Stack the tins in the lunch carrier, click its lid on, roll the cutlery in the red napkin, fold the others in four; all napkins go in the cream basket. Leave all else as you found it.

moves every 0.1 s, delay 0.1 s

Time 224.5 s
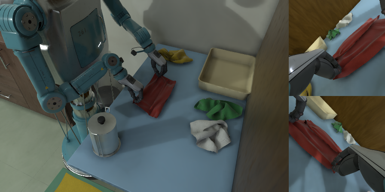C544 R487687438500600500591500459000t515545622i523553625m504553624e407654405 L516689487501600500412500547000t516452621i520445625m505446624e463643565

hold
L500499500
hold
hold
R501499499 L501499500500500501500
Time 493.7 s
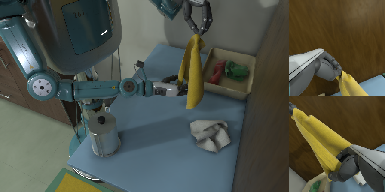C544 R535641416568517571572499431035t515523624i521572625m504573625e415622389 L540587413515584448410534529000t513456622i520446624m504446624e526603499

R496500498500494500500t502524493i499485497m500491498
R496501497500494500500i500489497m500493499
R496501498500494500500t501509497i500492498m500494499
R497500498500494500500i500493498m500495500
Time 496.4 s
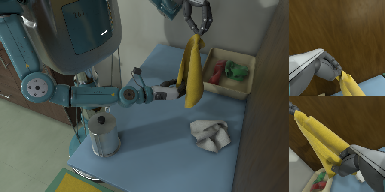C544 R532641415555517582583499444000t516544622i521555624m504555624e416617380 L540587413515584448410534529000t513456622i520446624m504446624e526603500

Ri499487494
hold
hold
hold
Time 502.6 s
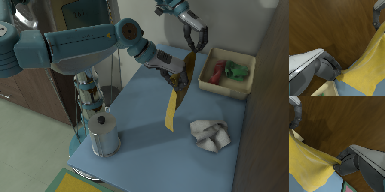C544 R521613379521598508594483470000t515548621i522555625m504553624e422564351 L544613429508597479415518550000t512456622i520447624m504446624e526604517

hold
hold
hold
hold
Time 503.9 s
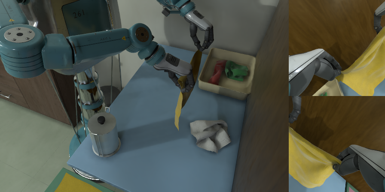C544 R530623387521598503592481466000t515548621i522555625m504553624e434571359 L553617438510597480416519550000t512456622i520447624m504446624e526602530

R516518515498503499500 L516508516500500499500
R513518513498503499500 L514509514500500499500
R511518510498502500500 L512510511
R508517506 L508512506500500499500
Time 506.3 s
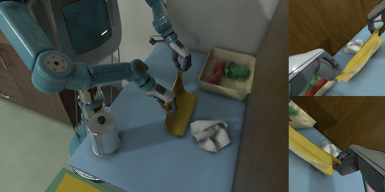C544 R520667402513599502592489462000t515548621i522555625m504553624e435596371 L538659456504599486416511553000t512455622i520447624m504446625e509609549

R486516506501500501500e495507501 L482520508501500502500
R486516506 L482520508
R487516507500500501500 L482520508501500501500
R486516507501500502500 L482520508
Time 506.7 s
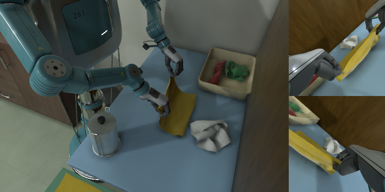C544 R514674405512599503592490462000t515548621i522555625m504553624e432599371 L530668460502599487415509553000t512455622i520447624m504446625e503611552

R486515506 L482520508501500501500
R486515506 L482520508
R487514506500500501500 L483519508501500501500
R487512506500500502500 L483518508
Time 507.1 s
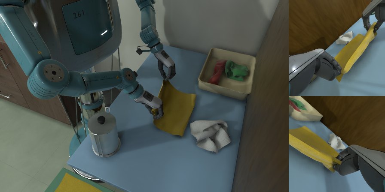C544 R508681408510599504592492462000t515548621i522555625m504553624e429604373 L522677463501599488415507553000t512455622i520447624m504446625e497614554

R488511505501500502500 L484516507501500501500e492502503
R488511505501500502500e497503501 L484515507501500502500
R488510505e497502501 L485515507
R489508505500500501500e496503501 L486514506
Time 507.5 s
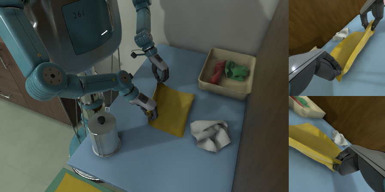C544 R501687410507600505592495462000t515548621i522555625m504553624e426606374 L514685467498599489415504553000t512455622i520447624m504446625e492615555

R490507504 L489512505501501501500
R494505503501500501500 L492508503
R497503501 L495505502
hold
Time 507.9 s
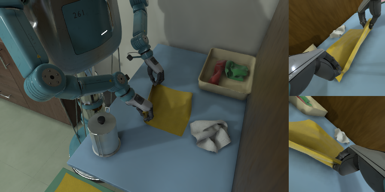C544 R498689412506600505592496462000t515548621i522555625m504553624e425608374 L510689469497599490416503554000t512455622i520447624m504446625e489616556

hold
R500500501 L500500501
hold
hold
hold
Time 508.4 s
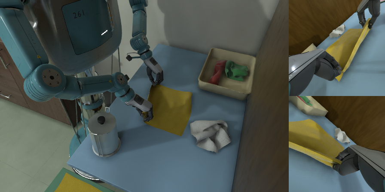C544 R498690412506600506592496462000t515548621i522555625m504553624e425608374 L509689469497599490416503554000t512455622i520447624m504446625e489616556

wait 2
Rt503516493i497485494m500495498
R499500500t502510496i498489496m500497499 Lt505486494i500510495m501505497
Rt501497501i499497499m500502501 L500501500t503499500i500501499m501500499
R499500500t501486503i500504500m500506501 Lt503510502i500494501m500494500
R499500501i500502500m500505501 L499501500499499500500t502511503m500496501
Rt501482503i500507500m500508501 Lt502515502i500491501m500492501
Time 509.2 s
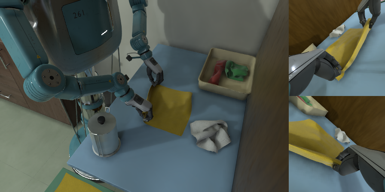C544 R497689412506600506592496462000t515545622i521556625m504556625e425608374 L509690469497599490416503554000t514457622i521445624m504444624e489616556

R498500501499500501500t500493501i500503500m500503500 Lt500507501i500496501m500496501
R497500501t500493500i500506500m500506500 L500500500t500506500i500494500m500494500
R496499502t500499500i500502500m500502500 L499500500t500501500i500498500m500498500
R493498503500500501500t500496500i500505500m500505500 L498499501501499500500t500504500i500496500m500496500
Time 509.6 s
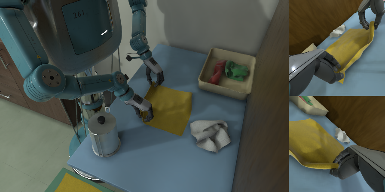C544 R496689413505600505592497462018t515530624i521563625m504563625e424608374 L509690469497599489415503553018t515470624i521437625m504436625e488616556

R491497504499501502500t500498500i500503500m500502500 L497497501501498499500t500502500m500498500
R490496505499502502500t500496500i500504500m500504500 L497497501501498499500t500504500i500496500m500496500
R490495505499502502500t500498500m500502500 L497497501502498499500m500498500
R492494504499501502500t500497500i500503500m500503500 L500496500502498499500t500503500i500497500m500497500
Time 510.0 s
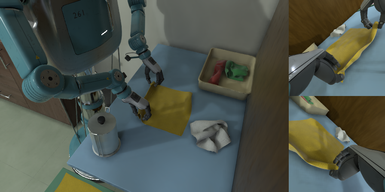C544 R493688414503600504592498461024t515527624i521566625m504566625e423608374 L508689469498600490414504551024t515472624i521434625m504434625e487616556

R496492502499501502500 L503494498502498499500
R502488499499501501500 L508491497503497499500
R506485497498500500500e507492496 L513488495503496499500
R508484496498500500500e509490495 L515487493503495500500
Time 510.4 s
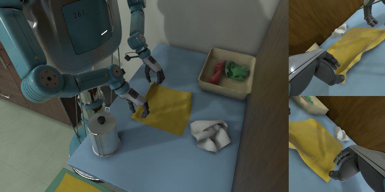C544 R492684415501600502591499459030t515524624i521569625m504569625e424606372 L510686469500600495412503547029t515475624i521431625m504431625e488618554

R510485496 L516488493503495500500
R513490494499500500500 L518491492503496499500
R515496493 L520495491502497499500
R517502492499500500500 L522500491
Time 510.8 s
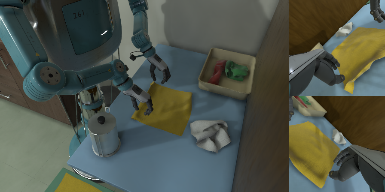C544 R496679413501600500591499459030t515524624i521569625m504569625e428604372 L518681466501600499409502542029t515475624i521431625m504431625e491620549

R519507492 L523503491
R520509491 L523504490
R518509492 L522504491e512500489
R513507494 L517503493e510499491
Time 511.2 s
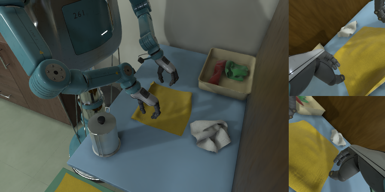C544 R503681409501600499591499459030t515524624i521569625m504569625e430604374 L526682462501600499409502541029t515475624i521431625m504431625e494621545

R509505496 L511502496
hold
L501500500
hold
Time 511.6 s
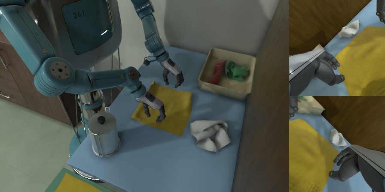C544 R507683407501600499591499459030t515524624i521569625m504569625e432604376 L531683460501600499409502541029t515475624i521431625m504431625e497620542

R500500500
hold
R500501500 L500501500
R500503500 L500503500
R500505501 L500505500
R500507501 L500507500
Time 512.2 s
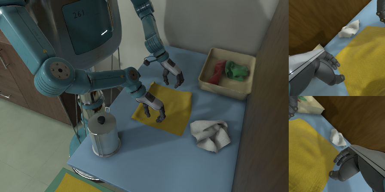C544 R507684407501600499591498459030t515524624i521569625m504569625e432604376 L531684460501600499409502541029t515475624i521431625m504431625e496621542

R500509501 L499509500
R500510500 L499510500
R500510500e502502505 L500510500
R500510500e502502505 L500511500
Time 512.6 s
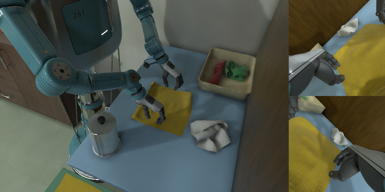C544 R507687408501600499591498459030t515524624i521569625m504569625e432606378 L531687460501600499409502541029t515475624i521431625m504431625e495621541

R500510500e501503505 L500510500
R500508501 L500508500
R500505501 L500505500
R500504500 L500503500
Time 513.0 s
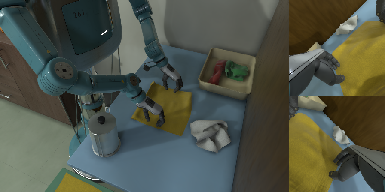C544 R508692408501600499591498459030t515524624i521569625m504569625e433607381 L531692460501600499409502541029t515475624i521431625m504431625e494622540

hold
hold
hold
L500501500
R500502500 L500503500
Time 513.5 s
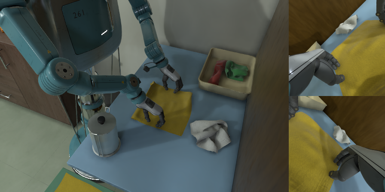C544 R508692408501600499591498459030t515524624i521569625m504569625e433607381 L531692460501600499409502541029t515475624i521431625m504431625e494622540

R500503500 L500504500
R499504500 L500504500
L500505500501500500500
hold
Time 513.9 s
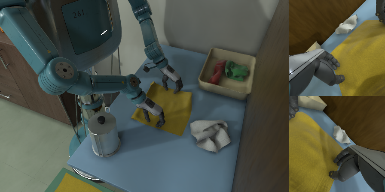C544 R508692408502600499591498459030t515524624i521569625m504569625e433607381 L531693460501600499409502541030t514475624i521431625m504431625e494623540

R500503500t500503500i500499500 L500504501t501497500i500502500m500501500
Rt501510498i500495499m500497499 L500503501t502489498i500507499m500504499
Rt502516496i499490498m500495499 Lt502482496i500511497m500506498
Rt502517495i499490497m500494498 Lt502482495i500511497m500507498
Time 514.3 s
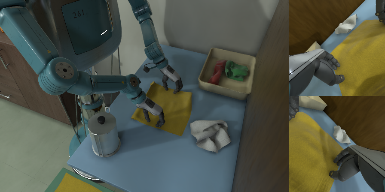C544 R507693408501600499591499459027t515527624i521568625m504569625e433608381 L531693460501600500409501541026t515473624i521433625m504432625e494623539

Rt502518494i499488496m500493498 Lt502484495i499511497m500507498
Rt501511497i500492498 L499502501t501493498i500506499
R500501500t500504499i500496499m500497500 L499502500t500500501i500502500m500502500
R500502500t499499501i500499501m500500501 L500503500t500502501i500500501m500500501
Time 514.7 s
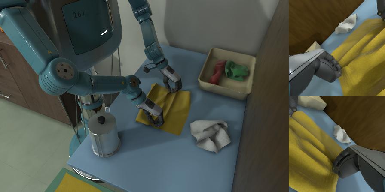C544 R507693408501600499591498459000t517544619i520558622m504561623e433608382 L531693460502600499409502541000t516457620i521443623m504440623e494623539

R500503500t499497502i500500501 Lt499504502i500499501m500499502
Rt499495502i500502501m500501501 Lt499505502i500497501
Rt499495502 Lt499505502i500497501
R499504500t499495502i501503502m500501502 L499504501t499505502i500496502
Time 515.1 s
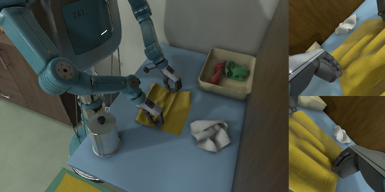C544 R508693408502600499591498459002t516541621i520557623m504560623e433608382 L531693460502600499409502541003t516460622i521443623m504441623e494623539

Rt499495502i501503502
R499503500t499493503i501504502m500502502 L499503501t500507502i500496501m500497501
Rt499491503i500505502 Li501496501m500498501
R499504500500500500500t500491502 L500504501500500500500t500506502m500498501
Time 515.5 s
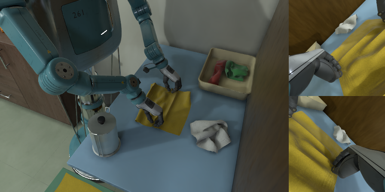C544 R508693408502600499591498459005t515539622i521558624m504560624e433608382 L531693460502600499409502541006t515462622i521442624m504440624e494623539

R499504500t500497501i500501500m500501500 Lt500502501i500499501
Rt501503499i500498499m500498499 Lt501494499i500504499m500502500
R499503499t501511497i500493498m500496499 L500503501t502485494i499510496m500505498
Rt502519493i499487496m500493498 Lt503477490i499515494m500508497
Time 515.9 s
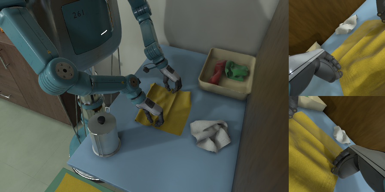C544 R508693408502600499591497459009t515537623i521560625m504561625e433608382 L531693460502600499409503541007t515462623i521441625m504439625e494623539

Rt503522490i499485494m500493497 L500502501i499512495
R499502500m500493497 L499502501500500499500
R499503500499500499500 L500503501i500513495m501504499
Rt502520491i500486494 Lt502481492i500514495
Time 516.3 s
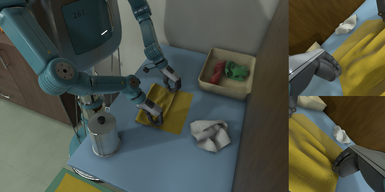C544 R508693408503600499591497459000t516543622i520556624m504558624e432608382 L531693460503600498409504541000t516457621i520444623m504445623e493623539

hold
Ri499486494m501493497 Lt502480491m500505498
Rt502520490 Li498515494m500506498
hold
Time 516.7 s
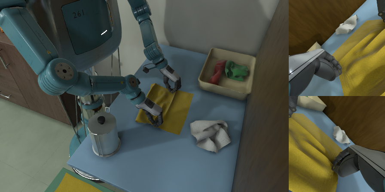C544 R508693408504600498591496459000t516543622i521556624m504555623e432608382 L531693460503600498409504541000t516457622i521445624m505445623e493623540

Ri499485494 Lt502479491i499515494
R499503500t502520491 Lt503479490
Li500516493
Lt503479490m500506497
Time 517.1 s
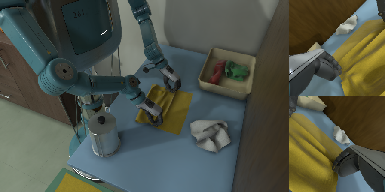C544 R508693408504600498591496459000t516543622i520556624m504555623e432608382 L531693460504600498409504541000t515456622i521445624m505446624e493623540

Rm501495499 L499504501
Rt503521490
Rm500495498
Ri500484493m500495497
R499502500 L500502502
